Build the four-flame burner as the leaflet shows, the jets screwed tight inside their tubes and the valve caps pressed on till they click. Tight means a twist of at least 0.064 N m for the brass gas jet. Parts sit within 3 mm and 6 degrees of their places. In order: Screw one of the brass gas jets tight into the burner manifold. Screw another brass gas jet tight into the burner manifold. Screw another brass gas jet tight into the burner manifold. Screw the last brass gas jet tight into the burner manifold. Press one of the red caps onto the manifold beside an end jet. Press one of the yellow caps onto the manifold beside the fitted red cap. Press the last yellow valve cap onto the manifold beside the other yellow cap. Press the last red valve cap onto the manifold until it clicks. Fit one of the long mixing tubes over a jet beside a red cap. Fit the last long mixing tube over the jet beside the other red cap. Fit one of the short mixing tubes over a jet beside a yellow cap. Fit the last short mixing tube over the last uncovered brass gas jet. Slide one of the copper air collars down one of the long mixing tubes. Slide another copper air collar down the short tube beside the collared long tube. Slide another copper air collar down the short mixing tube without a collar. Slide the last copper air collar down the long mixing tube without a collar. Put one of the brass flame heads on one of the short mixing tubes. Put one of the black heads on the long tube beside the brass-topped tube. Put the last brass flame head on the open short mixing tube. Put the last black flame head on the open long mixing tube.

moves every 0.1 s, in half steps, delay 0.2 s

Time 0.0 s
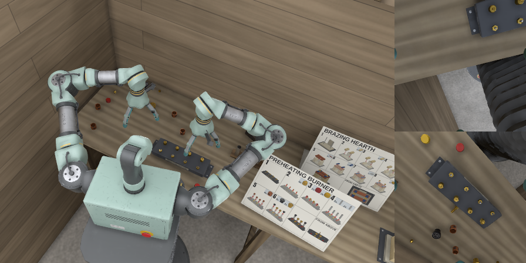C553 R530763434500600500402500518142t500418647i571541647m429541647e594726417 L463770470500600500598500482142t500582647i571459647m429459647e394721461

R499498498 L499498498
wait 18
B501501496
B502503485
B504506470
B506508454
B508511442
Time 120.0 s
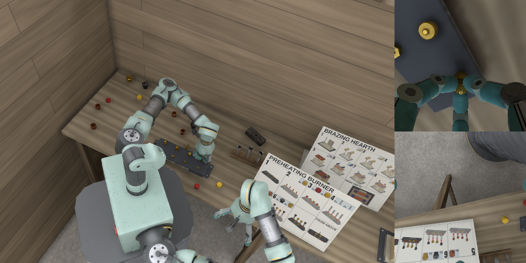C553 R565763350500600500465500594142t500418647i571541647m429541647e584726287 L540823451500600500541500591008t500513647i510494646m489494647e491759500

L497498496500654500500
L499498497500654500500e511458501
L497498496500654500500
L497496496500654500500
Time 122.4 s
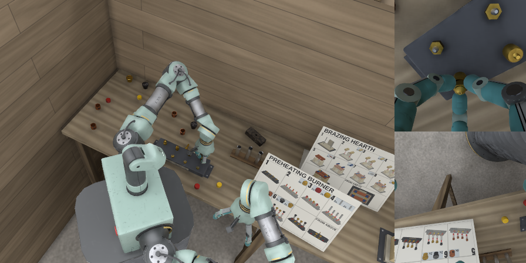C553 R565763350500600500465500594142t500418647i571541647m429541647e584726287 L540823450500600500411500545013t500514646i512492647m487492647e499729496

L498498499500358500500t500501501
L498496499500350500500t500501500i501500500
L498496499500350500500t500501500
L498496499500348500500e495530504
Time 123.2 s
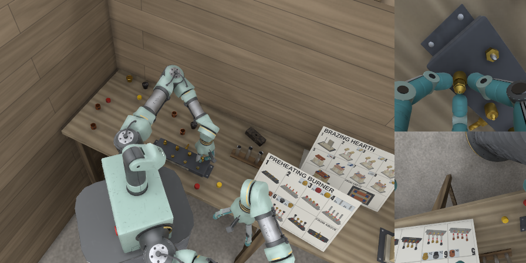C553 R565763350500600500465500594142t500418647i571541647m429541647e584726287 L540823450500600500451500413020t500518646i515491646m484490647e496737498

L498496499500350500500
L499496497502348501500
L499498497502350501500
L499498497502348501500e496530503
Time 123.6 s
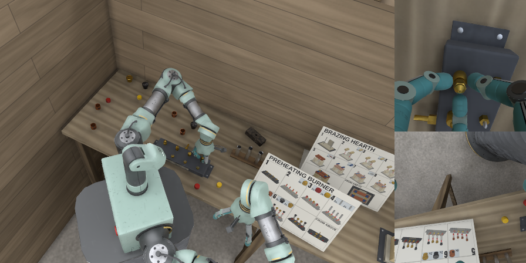C553 R565763350500600500465500594142t500418647i571541647m429541647e584726287 L540823451500600500535500406020t500518646i515491646m484490647e494743499

L498498499501350498500
L498496499501348498500
L497498498500350500500
L497498498500348500500
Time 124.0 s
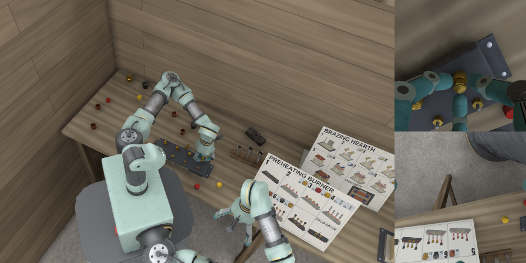C553 R565763350500600500465500594142t500418647i571541647m429541647e584726287 L541823450500600500594500467020t500518646i515491646m484490647e493748500

L498498499500350500500
L498498499500348500500e497530496
L498498499500350500500
L498496499500348500500
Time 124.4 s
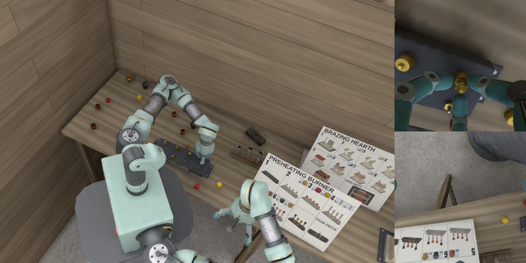C553 R565763350500600500465500594142t500418647i571541647m429541647e584726287 L540823450500600500586500551020t500518646i515491646m484490647e492754500

L498498499500350500500
L498498499500374500500t500496500i496503500m505504499
L498498499500420500500
L499498497500462500500t500496500i496503500m505503500
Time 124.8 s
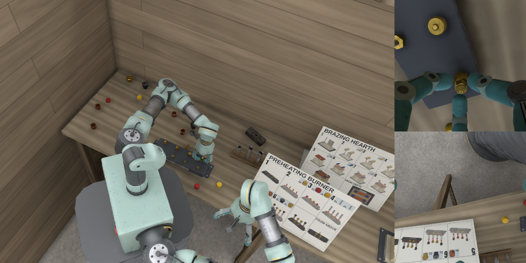C553 R565763350500600500465500594142t500418647i571541647m429541647e584726287 L540823451500600500516500599020t500518646i515491646m484490647e490760500

L499496497500486500500t500496500i496503500m502501500
L497498498500494500500t500495500i496502500m500500499
L497498498500496500500t500499500i499500500m502501499
L498498499500496500500t500496498i495503497m507504497
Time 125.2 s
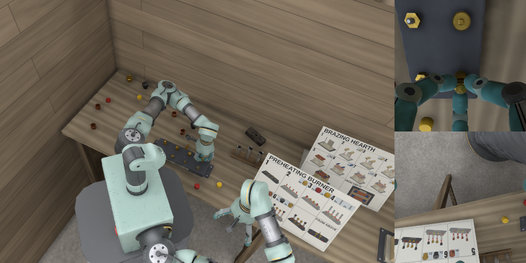C553 R565763350500600500465500594142t500418647i571541647m429541647e584726287 L541823450500600499490501600011t500514647i511494647m488493647e490762499

Lt500493496i491505495m511507495
Lt500491495i490506493m513508493
hold
Li490506494m511507494
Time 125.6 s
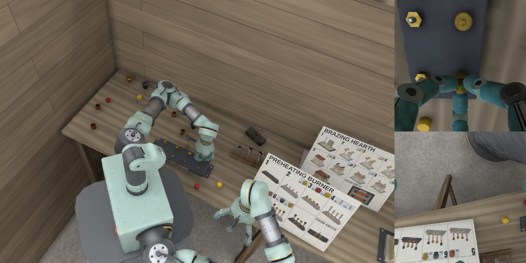C553 R565763350500600500465500594142t500418647i571541647m429541647e584726287 L541823450500600499488501599008t500512646i510494646m489494647e490763499

hold
L497496498500508500500t500491495i488507493m513508492
L497496498500550500500t500488494i485508491m516510490
L497496498500596500500
L498496499500634500500
L499496497501648498500i486509491m517509490
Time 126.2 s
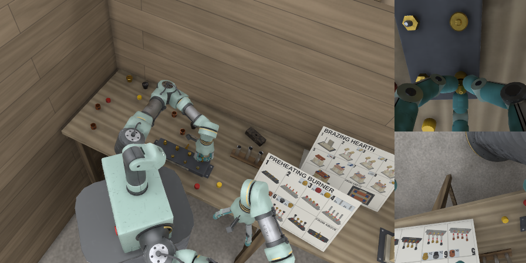C553 R565763350500600500465500594142t500418647i571541647m429541647e584726287 L540823450500600499502501600008t500512646i509494646m489494647e490762499

L499496497501652498500
L499496497501654498500e513458501
L499498497500654500500
L499496497500654500500
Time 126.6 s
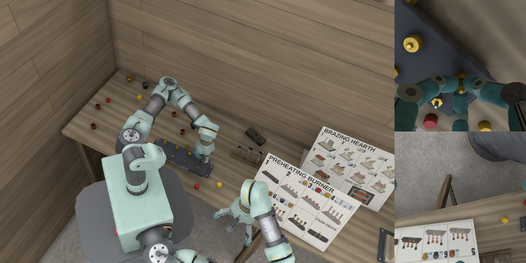C553 R565763350500600500465500594142t500418647i571541647m429541647e584726287 L540823451500600500575500566007t500513646i510495646m490494646e491757500

L497496496500654500500
L497496496500654500500
L497496496500654500500
L497498496500652500500
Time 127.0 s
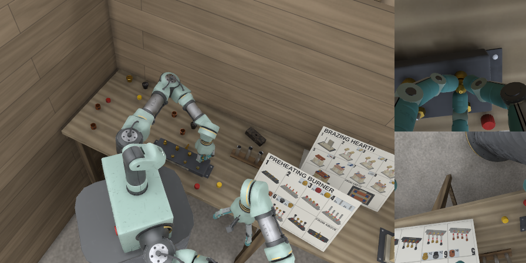C553 R565763350500600500465500594142t500418647i571541647m429541647e584726287 L540823451500600500600500494007t500512646i510495646m490494646e493750500

L497498496500652500500
L497498496500652500500
L497496496500654500500e512464495
L497496496500654500500
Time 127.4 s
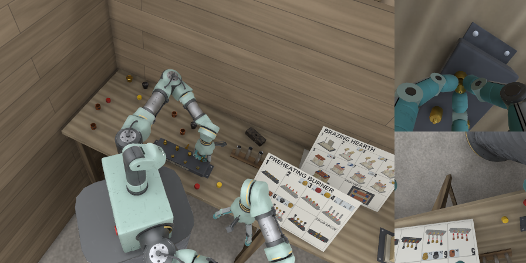C553 R565763350500600500465500594142t500418647i571541647m429541647e584726287 L541823451500600500558500419007t500512646i510495646m490494646e494745500

L497498498500654500500
L497498498500654500500
L497498498500654500500
L497496498500654500500t500488493i484509490m514510490
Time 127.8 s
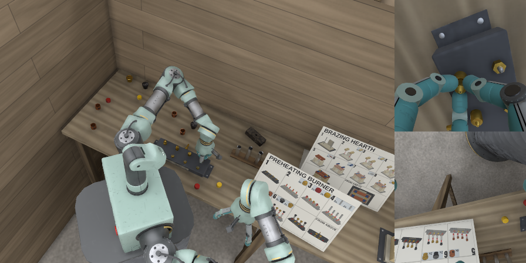C553 R565763350500600500465500594142t500418647i571541647m429541647e584726287 L541823451500600500463500407007t500512646i510495646m490494646e496740499

L497496498500652500500e516464488
L497498498500652500500
L497498498500652500500
L497498498500646500500t500491495i488507493m512508493
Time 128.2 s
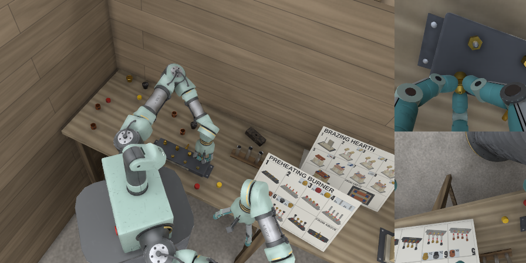C553 R565763350500600500465500594142t500418647i571541647m429541647e584726287 L541823450500600500405500470007t500512646i510494646m490494646e497734498

L497496498500604500500t500497499i496503498m505503498
Lt500501500i501500500m500499500
L498498499500514500500t500502500i502499500m499499500
L498498499502490501500t500503500i503499500m498498500
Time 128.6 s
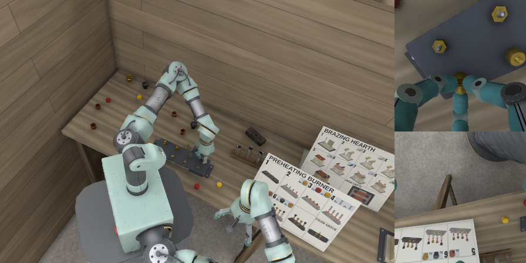C553 R565763350500600500465500594142t500418647i571541647m429541647e584726287 L541823450500600499410501543009t500512646i510493646m488494647e499729496

L498498499502446501500t500503500i504499500m498498500
L498498499500400500500i503499500m498499499
L498498499500366500500m498499499
L498498499500352500500t500501500i502499500
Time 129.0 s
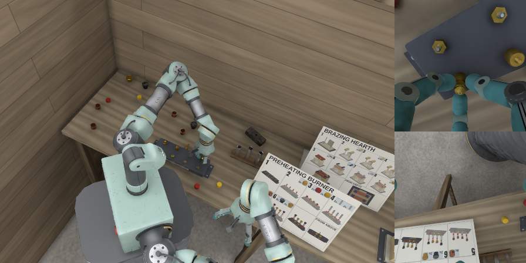C553 R565763350500600500465500594142t500418647i571541647m429541647e584726287 L540823450500600500405500532016t500516646i513492646m486491647e500729496

L498498499500348500500t500501500
L498498499500346500500t500501500e491530509
L498496499500346500500t500501500
L498496499500346500500
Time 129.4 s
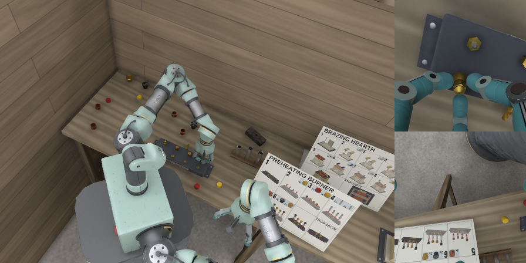C553 R565763350500600500465500594142t500418647i571541647m429541647e584726287 L540823450500600500408500460019t500517646i515491646m485491646e497734497

L498498499500346500500
L498498499501348498500
L498498499502348501500
L498498499502348501500
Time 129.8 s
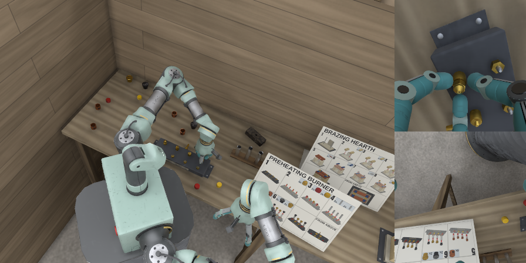C553 R565763350500600500465500594142t500418647i571541647m429541647e584726287 L541823450500600500484500401020t500518646i516491646m484491646e496740499

L497498498500346500500
L498498499501346498500
L497498498501346498500e495528502
L498498499500348500500
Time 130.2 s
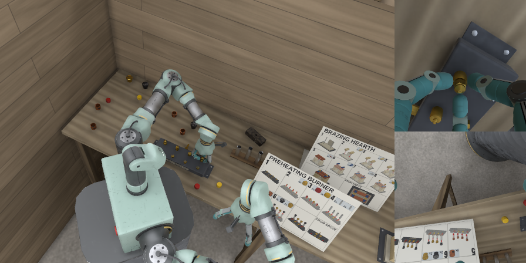C553 R565763350500600500465500594142t500418647i571541647m429541647e584726287 L540823450500600500566500425020t500518646i516491646m484491646e494745500

L498498499500348500500
L499498497500348500500
L498498499500346500500
L498498499500346500500
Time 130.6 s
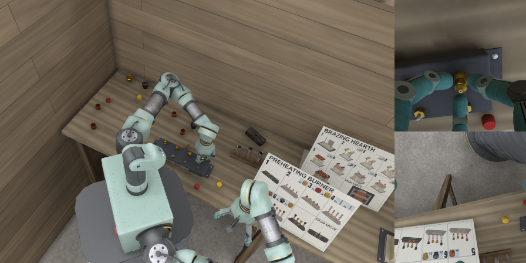C553 R565763350500600500465500594142t500418647i571541647m429541647e584726287 L540823450500600500600500503020t500518646i516491646m484491646e493750500

L498498499500346500500
L498498499500348500500
L497498498500348500500
L497496498500356500500t500496500i497502500m503502500
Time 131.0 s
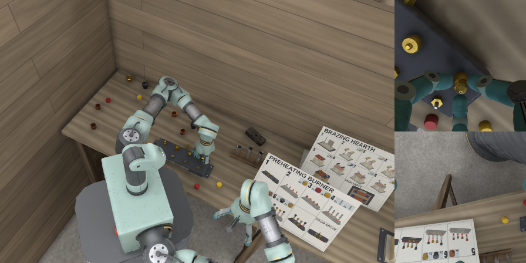C553 R565763350500600500465500594142t500418647i571541647m429541647e584726287 L540823450500600500560500580020t500518646i516491646m484491646e491757500

L499496497500394500500i496502500
L499498497500440500500t500496500i496502500m503502500
L499498497500476500500t500496500i496502500m504502500
L498498499500492500500t500501500i496502500
